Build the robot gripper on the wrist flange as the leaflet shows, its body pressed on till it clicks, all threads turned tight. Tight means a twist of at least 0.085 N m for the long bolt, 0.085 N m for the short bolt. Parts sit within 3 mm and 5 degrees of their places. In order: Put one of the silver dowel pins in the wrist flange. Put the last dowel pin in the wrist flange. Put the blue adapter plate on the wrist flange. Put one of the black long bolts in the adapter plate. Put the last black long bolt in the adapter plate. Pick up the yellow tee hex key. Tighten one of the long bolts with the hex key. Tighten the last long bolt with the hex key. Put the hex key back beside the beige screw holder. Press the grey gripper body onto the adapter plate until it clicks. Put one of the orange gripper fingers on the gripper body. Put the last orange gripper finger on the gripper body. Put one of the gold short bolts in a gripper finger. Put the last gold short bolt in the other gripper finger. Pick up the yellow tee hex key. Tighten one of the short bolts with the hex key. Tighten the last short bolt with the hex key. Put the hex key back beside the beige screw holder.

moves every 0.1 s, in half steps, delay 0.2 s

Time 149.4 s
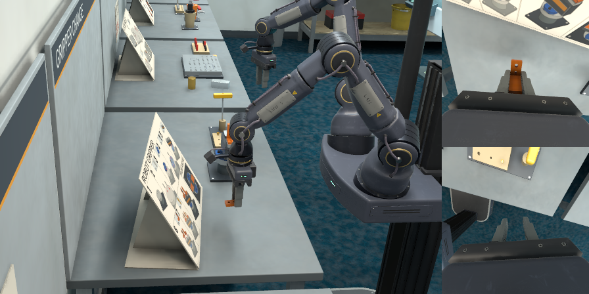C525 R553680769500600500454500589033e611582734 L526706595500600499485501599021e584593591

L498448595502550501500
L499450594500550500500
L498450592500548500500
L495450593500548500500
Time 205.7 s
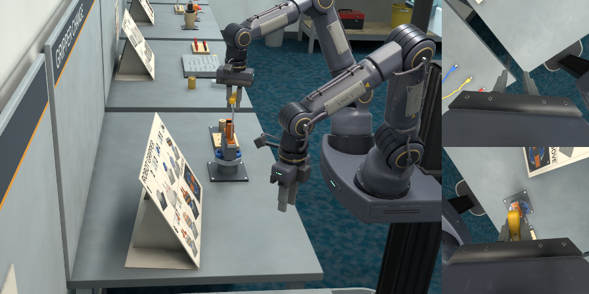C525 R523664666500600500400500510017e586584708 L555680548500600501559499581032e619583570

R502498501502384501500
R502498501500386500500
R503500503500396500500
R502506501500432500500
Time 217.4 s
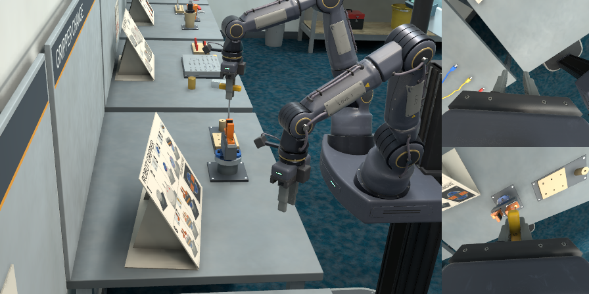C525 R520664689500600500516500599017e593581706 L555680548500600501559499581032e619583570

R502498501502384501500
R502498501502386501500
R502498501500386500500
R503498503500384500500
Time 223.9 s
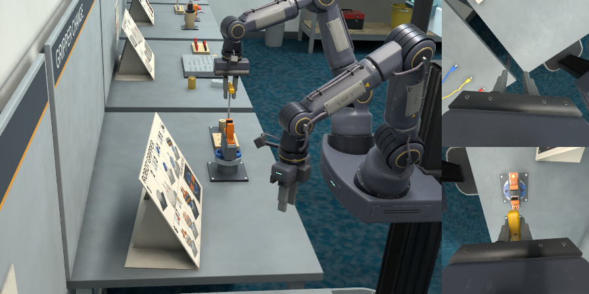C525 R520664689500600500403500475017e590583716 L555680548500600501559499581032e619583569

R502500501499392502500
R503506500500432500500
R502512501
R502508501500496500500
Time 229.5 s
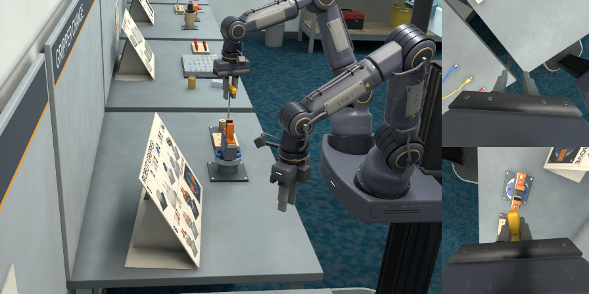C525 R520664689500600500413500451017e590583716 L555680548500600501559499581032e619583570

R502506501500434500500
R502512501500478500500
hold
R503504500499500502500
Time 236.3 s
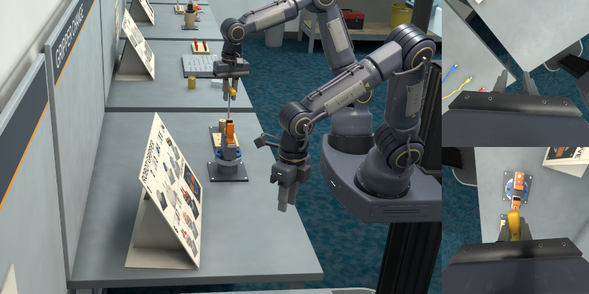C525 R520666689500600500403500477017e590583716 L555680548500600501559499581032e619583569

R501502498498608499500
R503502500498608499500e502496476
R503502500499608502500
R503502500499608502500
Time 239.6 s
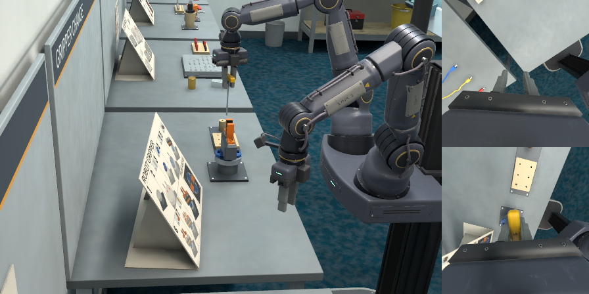C525 R519662711500600500590500544017e594580706 L555680548500600501559499581032e619583570

R499534594500436503500
R499534597502436501500
R498534595502436501500
R499534594502438501500
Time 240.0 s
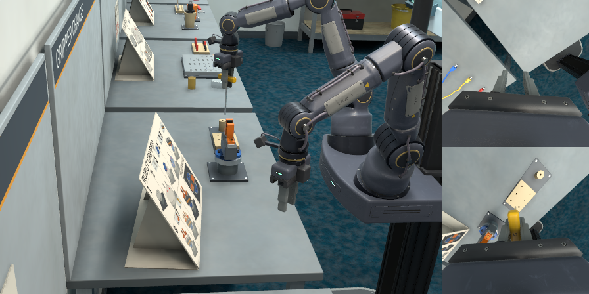C525 R518670732500600499559501581017e590583715 L555680548500600501559499581032e619583570

R501534595502436501500
R499534591500438500500
R499540581500444500500
R500546565502456501500
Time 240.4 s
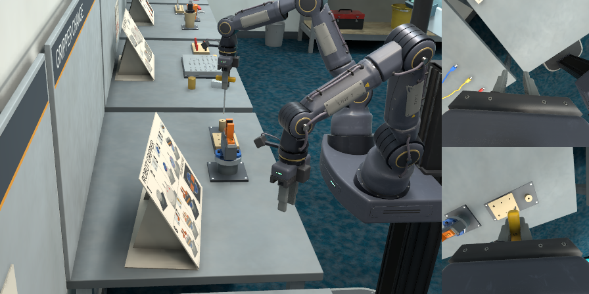C525 R517678752500600500516500599017e585587723 L555680548500600501559499581032e619583570

R500540537502476501500
R501532514502490501500
R502518501
R503504497
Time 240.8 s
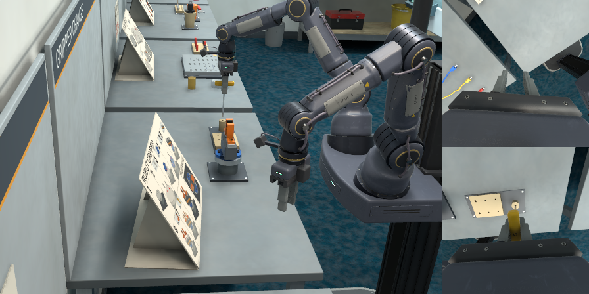C525 R517687764500600500489500599017e579594730 L555680548500600501559499581032e619583570

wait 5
R501498498
hold
hold
hold
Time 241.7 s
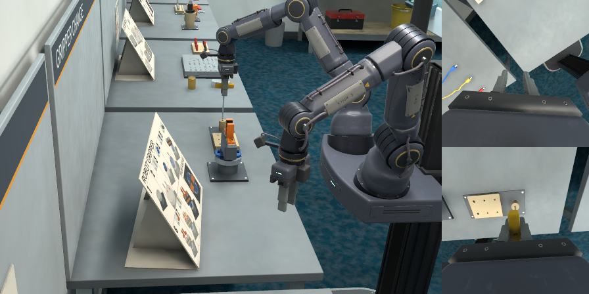C525 R517689764499600500489500599017e578594730 L555680548500600501559499581032e619583570

R504500498
R506502500
R503506500
R503508500
R503506500
hold
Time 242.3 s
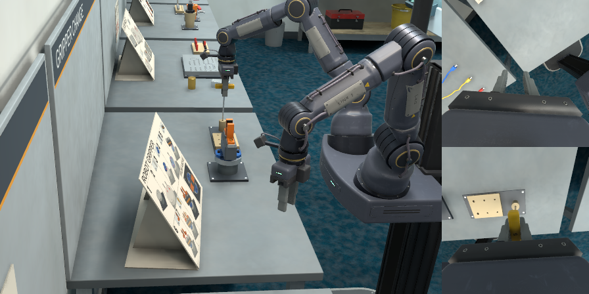C525 R517689764499600500489500599017e578594730 L555680548500600501559499581032e619583570

hold
hold
R503510500
R503520500
R501528498
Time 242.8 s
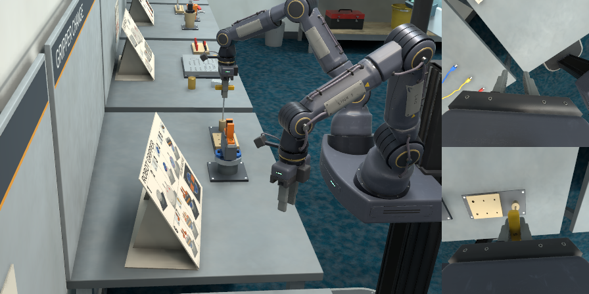C525 R517691764499600500489500599017e578594730 L555680548500600501559499581032e619583570

R501528498
R503524500
R503518500500500500511
R503510500
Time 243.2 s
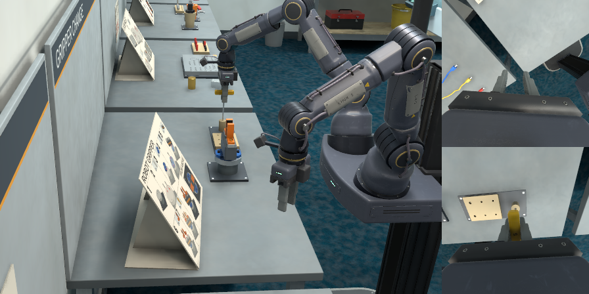C525 R517696764500600500489500599017e576596731 L555680548500600501559499581032e619583570

hold
hold
hold
hold
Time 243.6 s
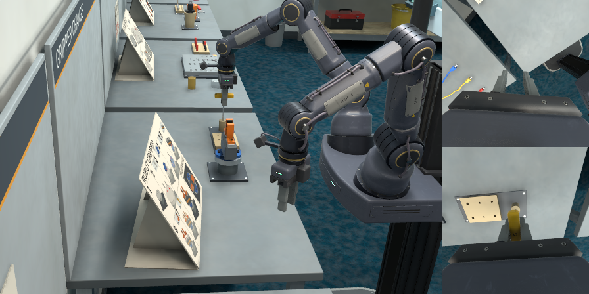C525 R517699764500600500489500599020e575597731 L555680548500600501559499581032e619583570

hold
hold
R501496498
R500486500
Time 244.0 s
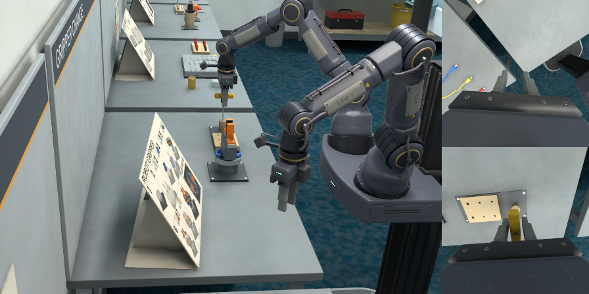C525 R517699764500600500489500599028e575597731 L555680548500600501559499581032e619583570

R502470501
R503450500e513484490
R503434500e518480489
R501430498498500499500e519484493
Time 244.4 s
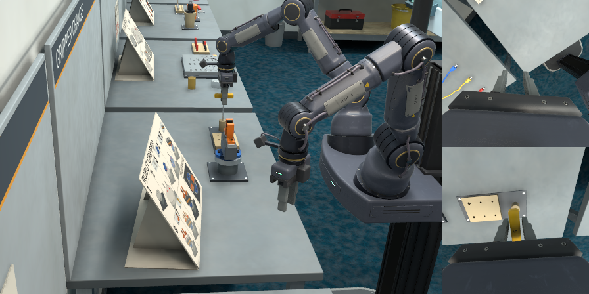C525 R517696764500600500489500599028e576596731 L555680548500600501559499581032e619583570

R503436500e517486496
R502452501
R503470500
R501486498
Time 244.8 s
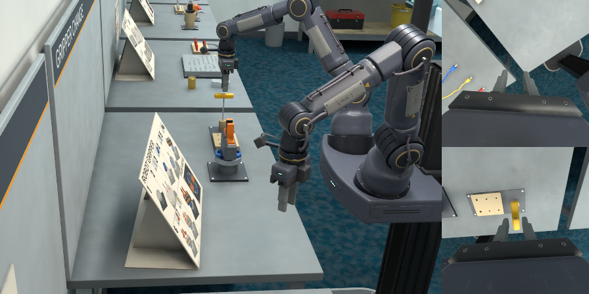C525 R517682764500600500489500599028e580592729 L555680548500600501559499581032e619583570

R503494500
hold
hold
hold
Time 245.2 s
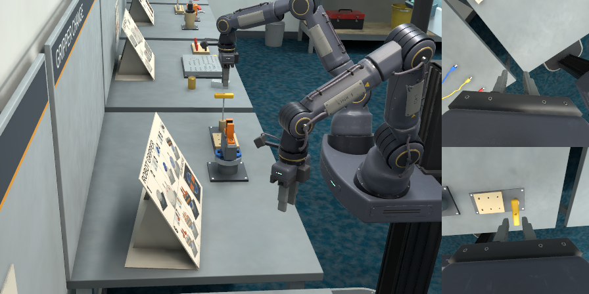C525 R517678764500600500489500599028e581591729 L555680548500600501559499581032e619583569

hold
hold
hold
hold
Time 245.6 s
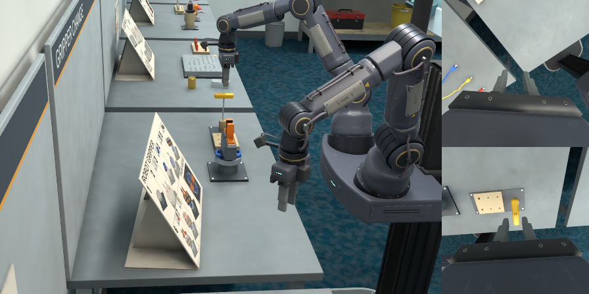C525 R517678764500600500489500599028e581591729 L555680548500600501559499581032e619583569

hold
hold
hold
hold
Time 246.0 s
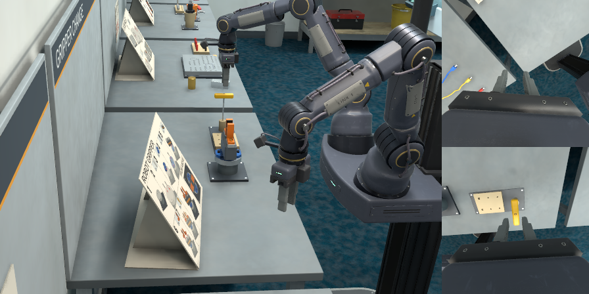C525 R517678764500600500489500599028e581591729 L555680548500600501559499581032e619583569

done
